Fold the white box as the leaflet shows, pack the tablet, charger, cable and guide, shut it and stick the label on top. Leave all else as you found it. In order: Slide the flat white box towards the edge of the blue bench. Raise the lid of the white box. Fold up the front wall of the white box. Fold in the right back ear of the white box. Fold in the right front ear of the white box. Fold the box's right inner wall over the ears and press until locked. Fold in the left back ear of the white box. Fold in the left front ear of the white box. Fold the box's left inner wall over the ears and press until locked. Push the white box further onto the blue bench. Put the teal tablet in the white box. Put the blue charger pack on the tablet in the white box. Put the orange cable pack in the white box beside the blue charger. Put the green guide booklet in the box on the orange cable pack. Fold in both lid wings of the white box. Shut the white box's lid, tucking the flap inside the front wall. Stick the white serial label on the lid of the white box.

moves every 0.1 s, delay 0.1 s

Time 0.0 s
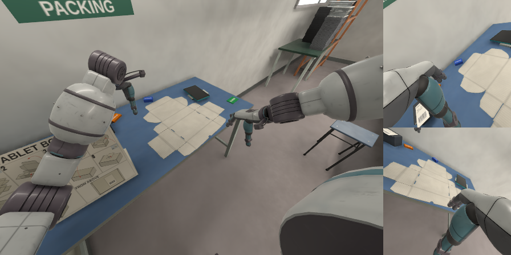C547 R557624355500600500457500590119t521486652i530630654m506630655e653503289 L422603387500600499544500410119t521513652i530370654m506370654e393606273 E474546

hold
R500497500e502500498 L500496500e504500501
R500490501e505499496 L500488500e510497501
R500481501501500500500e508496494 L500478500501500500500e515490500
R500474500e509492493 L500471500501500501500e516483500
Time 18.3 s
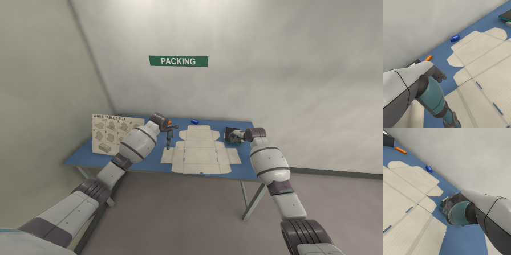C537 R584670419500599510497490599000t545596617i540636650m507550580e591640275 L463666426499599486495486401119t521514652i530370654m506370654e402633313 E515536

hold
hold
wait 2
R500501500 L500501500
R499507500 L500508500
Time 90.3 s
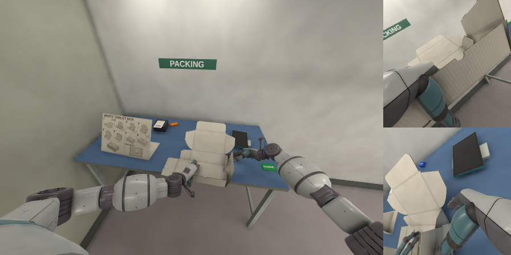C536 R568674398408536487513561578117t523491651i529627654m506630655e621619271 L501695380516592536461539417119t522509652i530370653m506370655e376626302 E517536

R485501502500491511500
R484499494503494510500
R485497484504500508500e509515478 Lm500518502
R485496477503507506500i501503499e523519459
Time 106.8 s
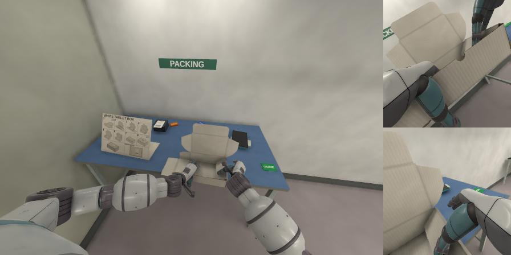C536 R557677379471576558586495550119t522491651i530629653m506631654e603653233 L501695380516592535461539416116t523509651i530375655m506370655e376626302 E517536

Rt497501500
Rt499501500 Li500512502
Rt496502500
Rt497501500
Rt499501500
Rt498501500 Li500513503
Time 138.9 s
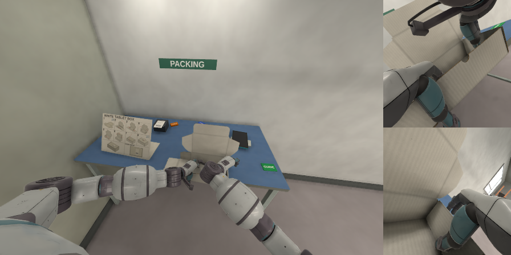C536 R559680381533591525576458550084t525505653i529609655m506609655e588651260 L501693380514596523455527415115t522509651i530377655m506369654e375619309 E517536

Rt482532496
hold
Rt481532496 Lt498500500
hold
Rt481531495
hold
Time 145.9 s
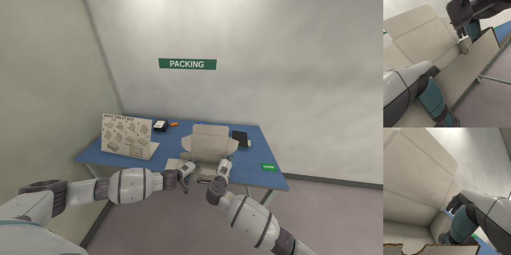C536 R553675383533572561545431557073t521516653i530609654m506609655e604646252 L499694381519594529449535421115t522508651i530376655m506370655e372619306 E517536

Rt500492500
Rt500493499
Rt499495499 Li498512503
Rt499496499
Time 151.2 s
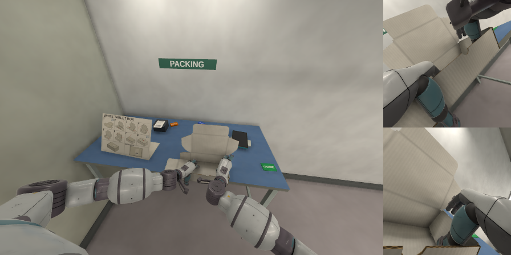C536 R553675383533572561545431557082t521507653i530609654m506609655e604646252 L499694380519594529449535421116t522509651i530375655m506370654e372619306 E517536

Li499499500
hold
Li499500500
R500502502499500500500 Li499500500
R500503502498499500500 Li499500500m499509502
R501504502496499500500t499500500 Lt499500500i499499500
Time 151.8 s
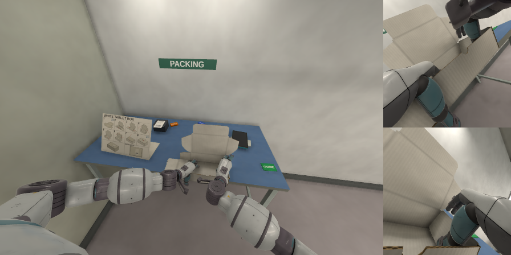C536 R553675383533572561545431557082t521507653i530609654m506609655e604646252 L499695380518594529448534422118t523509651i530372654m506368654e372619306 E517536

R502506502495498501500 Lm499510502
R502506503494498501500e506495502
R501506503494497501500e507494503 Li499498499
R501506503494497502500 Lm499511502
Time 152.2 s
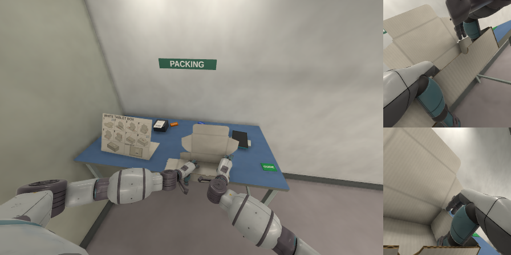C536 R553676383530576557545436562082t521507653i530609654m506609655e606645252 L499695380519594529448534422118t523509651i530372654m506368654e372619306 E517536

R502507502494498502500 Li499497499
R503507502494498501500
R503508503495498500500i499497501 Li500497499
R504508503497498500500i499495501 Li500498499m499512502
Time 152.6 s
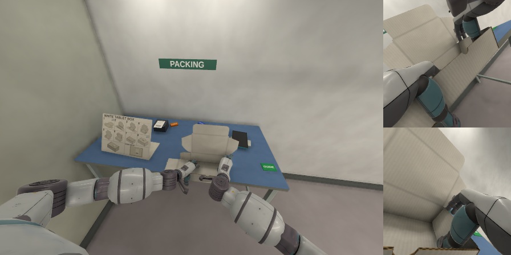C536 R553677383527580553543441568084t521507653i530612654m506609655e608643253 L499695381519594529448534422119t523509651i529371654m506368654e372619306 E517536

R504509503498497499500
R505509503498497499500i500494501 Lm499513502
R505508503498497499500i500493501
R506508503497497499500 Lm499514503
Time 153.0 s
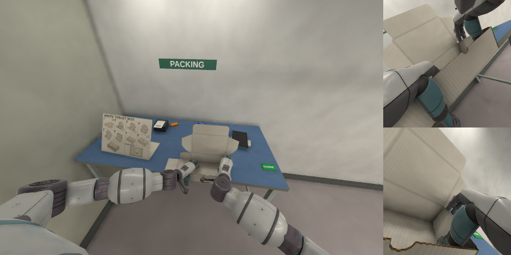C536 R554677383526580554539440569084t521507653i530613654m506609655e610642253 L499695381518594529448534422119t523509651i529371654m506368654e372619306 E517536

R506508503497497498500i500492501
R506508502498498499500 Li501497499m499514503
R505509502498499500500i499492501 Lm499515503
hold
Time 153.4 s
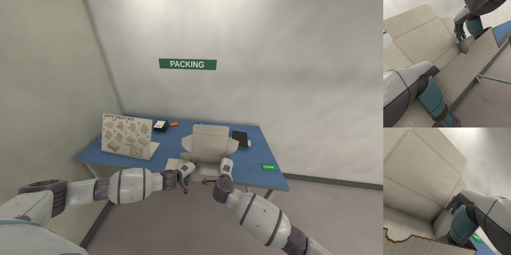C536 R555677383526579556535438571084t522506653i530611655m506609655e612641252 L499695381519594529448534422119t523509651i529371654m506368654e372619306 E517536

Ri499492501
Ri499494501
Rt499504500i500496500m500499500 Lm498516502
Rt499508500i500495500m500497500
Rt499512500i500492500m500496499 Lm498517502
hold
Rt499504500m500499500
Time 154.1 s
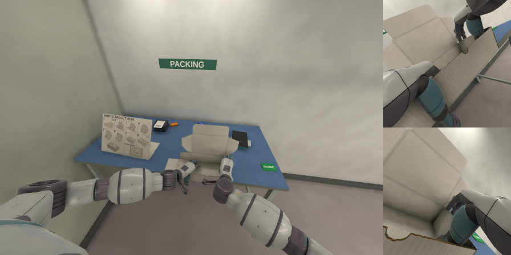C536 R555677383526579556535439571077t523511653i531612654m506607654e612641251 L499695381519594529448535422119t523509651i530370653m506368654e372619306 E517536

R504508503t498499500i499494501m500501501
R504508503497500500500t498497500i499495501m500502501 Lm499517502
Rt498496500
Rt498500500i499494501m500497500 Lt499500500m499518502
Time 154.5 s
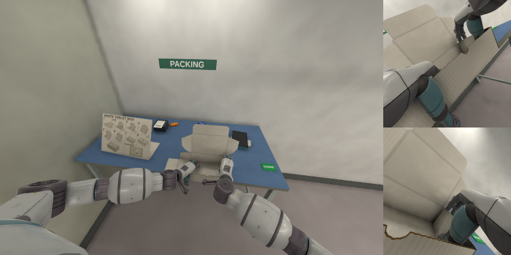C536 R555677383526579556534438571076t523513654i531611654m506607655e613641251 L499695381519594529448535422119t523509651i530370654m506369654e372619306 E517536

Ri499494500
Rt498500500
hold
Rt498499500
Ri499495501m500501500 Lt500499500
Lm498519502
Rt498499500
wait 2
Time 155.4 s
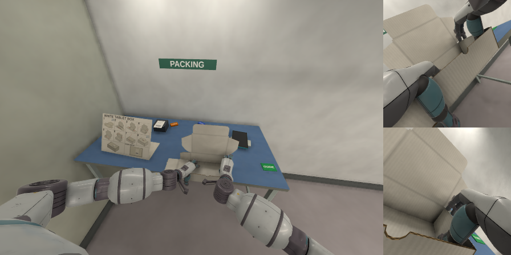C536 R555677383526579556534438571075t523513654i530611654m506605655e613641251 L499695381519594529448535422119t522509651i530370653m506369655e372619306 E517536

hold
hold
Lm499519503
hold
Li500499500m499520503
hold
Li500501500
Li500501500
hold
Lm499520502
hold
hold
hold
hold
hold
hold
hold
hold
hold
Lm499520501
hold
hold
hold
Lm499521502
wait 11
Lt501500500
hold
hold
hold
R504508503498500500500
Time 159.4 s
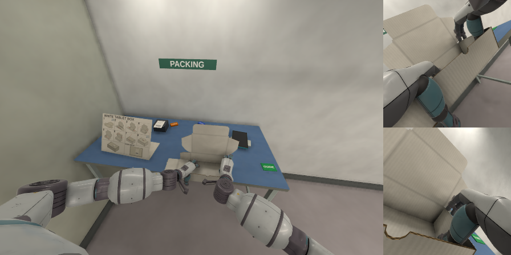C536 R555677383526579556534438571075t523513654i530611654m506605655e613641251 L499695381519594529448535422118t523509651i530371653m506369654e372619306 E517536

R504508503498499500500
R505509503499498499500 Lt499500500
R505509503499497499500
R506509503499497499500
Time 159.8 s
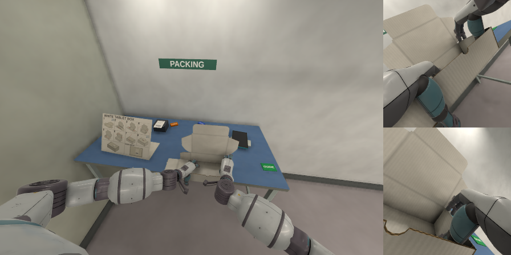C536 R555677383526578558531437571075t523512654i530610654m506605655e614640251 L499695381519594529448535422118t523509651i530371653m506369654e372619306 E517536

R506509503500497498500e507494499
R505510503500497499500e506495500 Lm499522502
R505511503499498499500 Lm499522502
R504513503 Lm499521502
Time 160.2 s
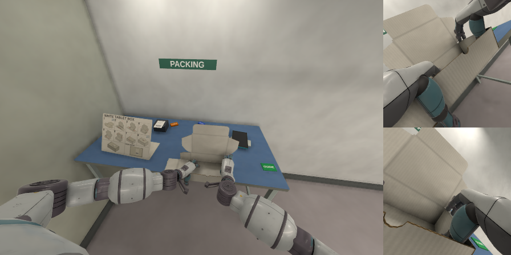C536 R555678384524576560527435571075t524511654i530610654m506605655e616639250 L499695381519594529448535422118t522509651i530371653m506370654e372619306 E517536

R504514503498499500500 Lm499521503
R504514502t498496499i500498500m500504500
R505514502t498498499i500495500m499500500
hold
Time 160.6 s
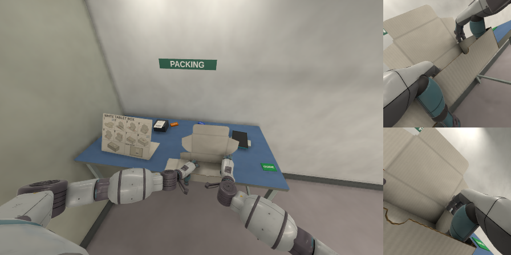C536 R555679384524577560526436572076t524513654i530613654m506607655e616639250 L499695381519594530448535422118t522509651i530371653m505371655e372619306 E517536

hold
Lm499519502
hold
hold
hold
Lm500518502
hold
hold
Lm500517501
hold
hold
Lm500516502
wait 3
Lm500515502
hold
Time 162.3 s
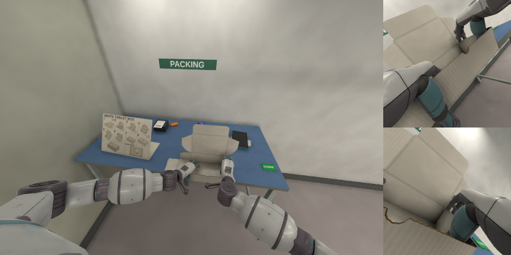C536 R555679384524576560526435572075t524513653i531613654m505605655e616639250 L499695381518594530449535422118t522509651i530371653m506371655e372619306 E517536

hold
hold
hold
Lm500514502
hold
hold
hold
hold
Lm499513502
Lt499499500
hold
hold
hold
hold
Lm500512502
hold
hold
hold
hold
hold
Lm499512502
hold
Lm499511502
hold
hold
hold
hold
hold
hold
hold
hold
Lm500511502
Lm500510502
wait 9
Lm499510502
R504512503497501500500
R504511503 Lm499510503
R504509504496502500500
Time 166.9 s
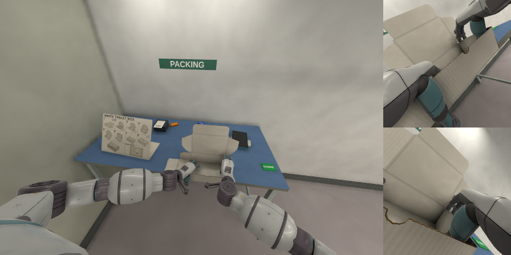C536 R555679384524577560526436572075t524513653i531613654m505605655e616639250 L499695381518594530449535421118t522509651i530371653m506370654e372619306 E517536

R503506505493503501500
R502503505491503502500
R502501505488503502500m501500500
R502500504486502503500 Lt500500501
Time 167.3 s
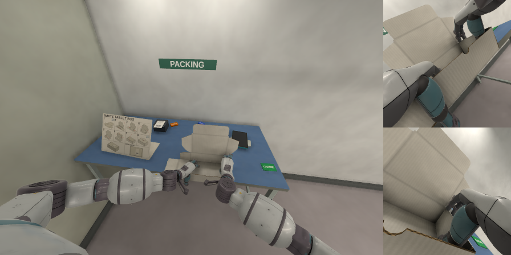C536 R555677384525580554529441575077t522511653i531612654m505605655e615639252 L499694381518594530449535421118t522509651i530371653m506370655e372619306 E517536

R503500503485501503500 Lm499509502
R503501503484501503500t499499500m500501500e502489515
R502502503484501503500t499496500i499498501m500504500
R502504502486501503500
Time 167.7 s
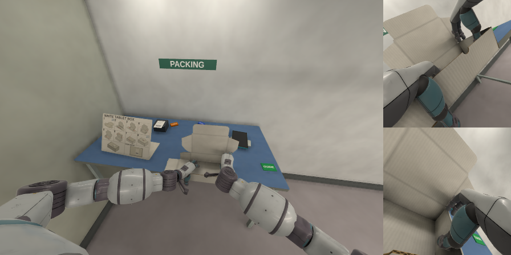C536 R555675384522590538531456584077t522510653i531610654m506606655e616635257 L499695381518594530449535422118t522509652i530371653m506370655e372619306 E517536

R502507501488501502500t500497500i499497501 Lm499508501
R503510502491500502500
R503514503i499494501
R504516502i500493501
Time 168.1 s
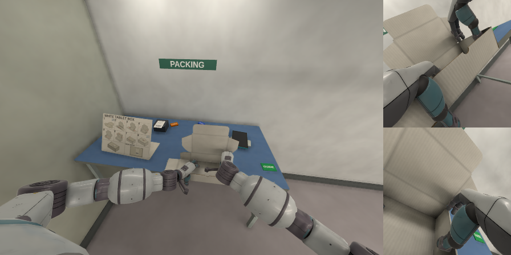C536 R555673383520593529532466588083t521507653i529613654m506609655e616633261 L499695381518594530449535421118t522509652i530371653m506370654e372619306 E517536

R504517502
R504517503494501501500i500491501 Lm499509502
Ri500490501
Ri501489501 Lt501500499
Ri501488501
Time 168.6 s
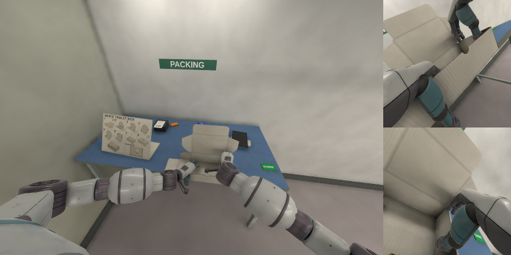C536 R554674384520593530531464588084t521507653i529614654m506609655e616633261 L499695381518594529449534421118t522509652i530370653m506369654e373619307 E517536

Ri501487501
Ri501486501
Ri502486501
Ri502485501 Lm499510503
Ri502484500
Ri501484500
Ri501483500
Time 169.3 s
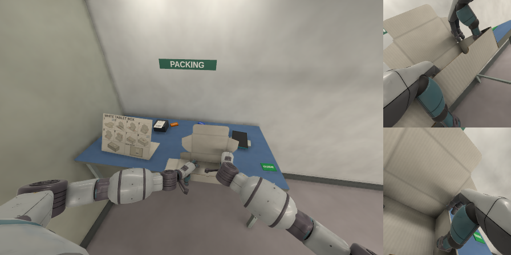C536 R555674384521593531531464588083t521507653i530613654m506609655e616633260 L499695381518594529449535421118t523508651i530371653m506369654e372619307 E517536

hold
R503517502i501483501
Ri500482501
Lt499500500m500510502
Ri500481501
Ri500481500
hold
Ri500481500
Ri500480500
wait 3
Ri501479500 Lm499510502
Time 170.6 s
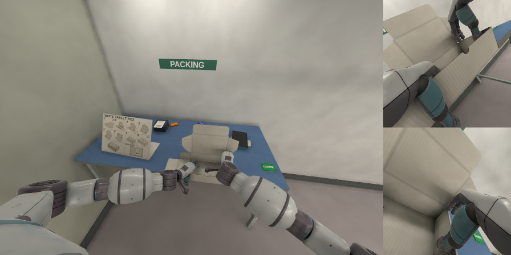C536 R555673384521593531532464588082t521507653i530610655m506609655e616633260 L499695381518594529449535421118t522509651i530371653m506370654e372619306 E517536

hold
hold
hold
Ri500479499
hold
Ri500478499
hold
hold
Ri499479499
hold
hold
Ri500478500
hold
hold
hold
hold
hold
hold
hold
Ri500477499
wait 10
Lm499510503
hold
Ri500477498
hold
hold
Ri500477499 Lm499509502
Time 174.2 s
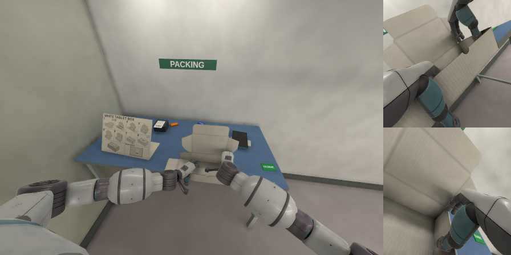C536 R555673384520593531532464588082t521507653i530609654m506609655e616633260 L499695381518594530449535422118t522508651i530371653m506370655e372619306 E517536

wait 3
R502517499 L499512503493500503500
R502516499491500502500 L499511503491500503500
R502513500490500502500 L499510503489499503500m499509501
R502511500489500503500 L499509502488499503500
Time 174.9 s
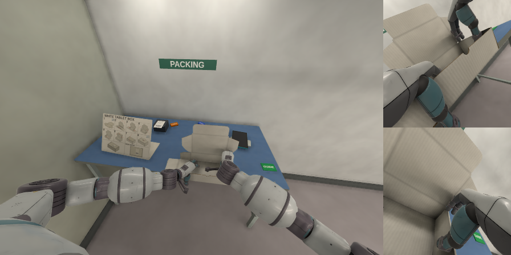C536 R555673384520594529531466589082t521507653i530609654m506609655e616633261 L499694381518594528448533421118t522509651i530371653m506370655e372618307 E517536

R502510499490500503500e502494507 L499509502488500503500
R502510498491499503500i499477500 L499508503488500503500
R501512498492499502500
R501515499 L499510502491499503500m500510503
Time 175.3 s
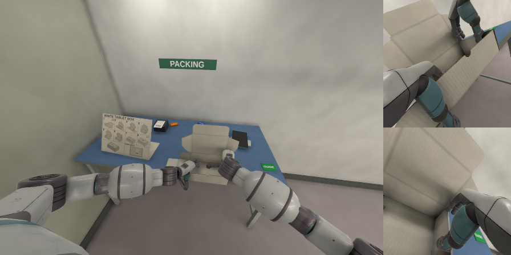C536 R555671383517596524531472591081t521507653i530607655m506609655e618630262 L498693380518596522448528419119t523509651i530371653m506369653e372615309 E517536

R501519499i500480499
R501522498i500481499
R502524497
R502525497493500501500i500482499 Lm499511503
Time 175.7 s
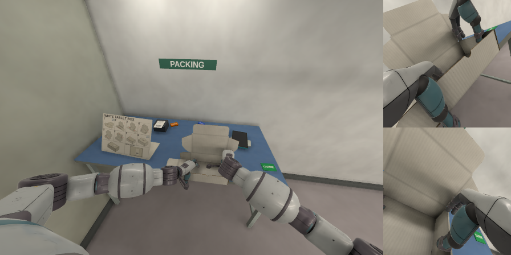C536 R555672384517595524531471591081t521507653i529607655m506609655e618631263 L499693381517596521449527419119t523509651i530371653m506368654e372615310 E517536

R502526498i501482499
R502526499
Lm499512503
R503525500
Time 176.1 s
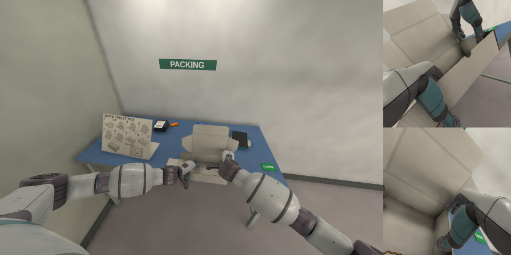C536 R555672384517595526530470590082t521507653i529609655m506609655e618631262 L499693381517596521449527418119t522509651i530371653m506368654e373615311 E517536

Lt499500501m500513503
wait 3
Lm500514502
hold
Ri502479499
Lm500514502
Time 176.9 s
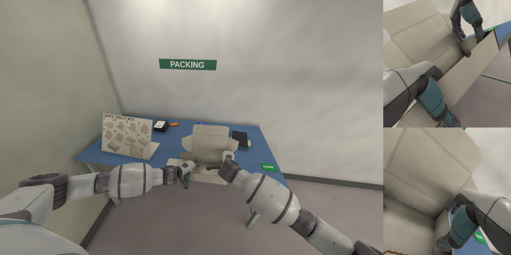C536 R555672384518595526530469590082t521507653i530609654m506609655e618631262 L499693381517596521449527419119t522510652i530371653m506369654e372615311 E517536

Lm500515502
hold
Ri501480500
hold
hold
hold
Lm499516502
hold
hold
L499512503m500516502
Ri501479501
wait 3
Lm500517502
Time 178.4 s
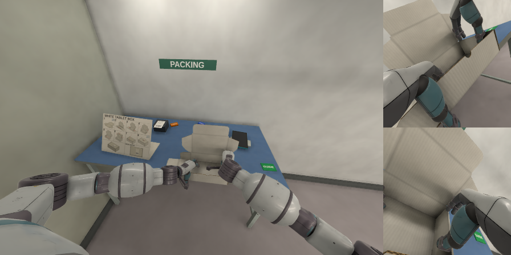C536 R555672384517595526530469590082t521507653i530609655m506609655e618631262 L499693381517596521448527419119t522510652i530371653m506369654e372615311 E517536

hold
Ri501480499
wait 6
Lm500518502
hold
hold
hold
hold
Ri501481499
hold
hold
hold
hold
Lm500519502
Ri501480500
hold
hold
hold
Ri501480501
Lm499519502
hold
hold
hold
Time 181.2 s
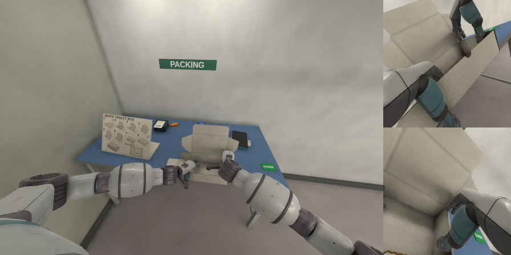C536 R555672384517595526530469590082t521507653i530609655m506609655e618631262 L499693381517596521448527419119t522510652i530371653m505369654e372615311 E517536

hold
hold
Ri501480499 Lm500520502
hold
hold
hold
Ri501481500 Lm500520502
hold
hold
hold
hold
hold
hold
hold
hold
hold
Lm500521502
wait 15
Lm501522502
hold
Ri501481500
Lt499498500
Lm500522502
hold
hold
hold
hold
Lt500499500
hold
hold
Ri500482499
hold
Lm499522501
Ri501481500
hold
Lm500521502
Ri501481501 Lm500520502
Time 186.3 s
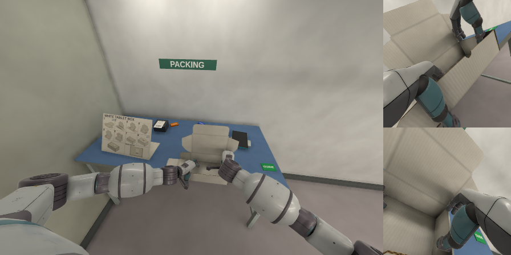C536 R555672384517595526530470590082t521507653i529610654m506609655e618631262 L499693381517596521448527419118t522509651i530371653m506371654e372615311 E517536

hold
R503525500
R503526500i502480500 L499513502493500503500
R503527500490499502500
R504528500 L499513502494499502500m500519502
R504530499489498502500
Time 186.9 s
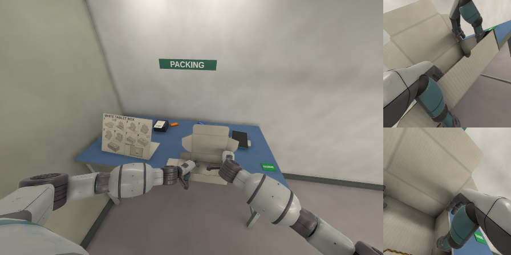C536 R555673384517595527529469591082t522507653i530610655m506609655e618631261 L499693381517596522448527419118t522509651i530371653m506371654e373615311 E517536

L499513502
R503531500489499501500 Lm500518502
R503531500i502478500 Lm500518503
Rt498499500
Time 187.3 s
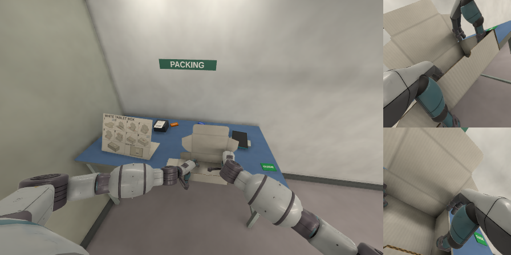C536 R555673384517595528527469591082t523507653i529611654m506609655e619631261 L499693381517596522448528419118t522509651i530371653m506371654e373615311 E517536

Lm500518503
Ri502477500 Lm500517502
Ri502476500
Rt497499500
hold
Ri502475500 L500514502m499516502
hold
Rt497498500i502474500
Lm500515502
Rt496498500
Ri502473500
hold
Lm500514501
Ri502473499 Lt501500500
